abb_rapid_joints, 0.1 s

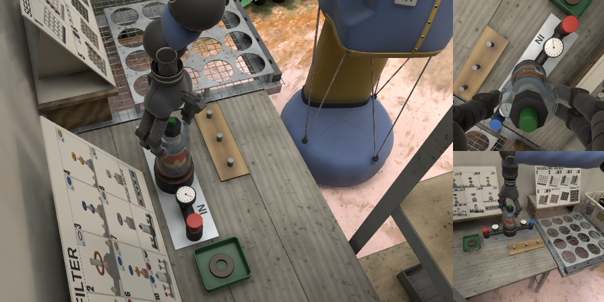R joints -22 127 13 80 -83 36 136, 666 -766 199, 0 1 -100, 75 -66 -1, 75, tips 0 -50 177, 15 47 178, -15 48 178. Torso joints 455. Base. Camera 1248 -737 981, -56 9 -82, 7 100 7
MoveAbsJ [-22.1,127.1,13.3,80.2,-83.0,35.8,135.7], vmax, fine, tool0;
g_MoveTo 75.0;
Set_thumb [0.0,-50.1,176.5];
Set_index [15.2,47.1,178.1];
Set_middle [-15.2,47.6,178.0];
Set_torso [454.7];
Set_base [0.0,0.0,0.0];

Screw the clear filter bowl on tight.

MoveAbsJ [-21.8,128.2,11.4,80.4,-81.3,37.1,136.3], vmax, fine, tool0;
g_MoveTo 76.5;
Set_thumb [0.0,-51.7,176.5];
Set_index [15.2,48.6,178.2];
Set_middle [-15.2,49.2,178.0];
Set_torso [455.7];
